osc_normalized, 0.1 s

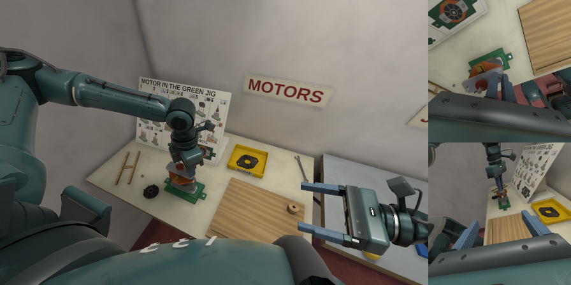R 340 -85 199, 1 95 -31, 100 -1 0, 92. L 356 228 134, -1 0 -100, -60 -80 1, 9. Base. Head 24 44. Camera 104 33 555, 66 29 -69, 41 -91 0

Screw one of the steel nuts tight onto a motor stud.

[0.000, 0.000, 0.000, 0.000, 0.000, 0.000, -0.67, -0.003, -0.001, 0.000, 0.000, 0.000, 0.000, 0.57, 0.000, 0.000, 0.000, 0.000, 0.000]
